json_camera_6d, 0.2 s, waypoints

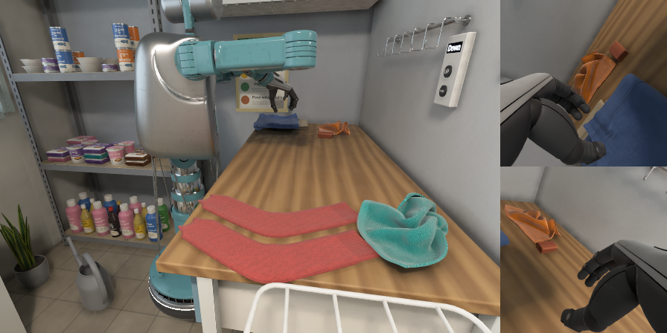R 136 -241 1050, 15 81 57, 98 -21 4, 47, tips 15 15 124, 21 78 125, 4 78 125. L 149 -365 1348, 7 81 59, -98 -5 18, 46, tips 15 -16 124, 22 -78 126, 4 -78 125. Base. Camera 1163, -2 -93 -36
{"right": {"position": [0.136, -0.241, 1.050], "rotation": [-0.151, -0.549, 0.822, 0.977, -0.209, 0.040], "gripper": 0.047, "thumb": [0.015, 0.015, 0.124], "index": [0.021, 0.078, 0.125], "middle": [0.004, 0.078, 0.125]}, "left": {"position": [0.149, -0.365, 1.348], "rotation": [-0.175, 0.589, -0.789, -0.982, -0.048, 0.182], "gripper": 0.046, "thumb": [0.015, -0.016, 0.124], "index": [0.022, -0.078, 0.126], "middle": [0.004, -0.078, 0.125]}, "base": [0.000, 0.000, 0.000]}

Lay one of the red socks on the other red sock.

{"right": {"position": [0.144, -0.235, 1.036], "rotation": [-0.161, -0.532, 0.831, 0.976, -0.213, 0.053], "gripper": 0.047, "thumb": [0.015, 0.015, 0.124], "index": [0.021, 0.078, 0.125], "middle": [0.004, 0.077, 0.125]}, "left": {"position": [0.153, -0.363, 1.341], "rotation": [-0.175, 0.584, -0.793, -0.982, -0.046, 0.183], "gripper": 0.047, "thumb": [0.015, -0.015, 0.124], "index": [0.022, -0.078, 0.126], "middle": [0.004, -0.077, 0.125]}, "base": [0.000, 0.000, 0.000]}
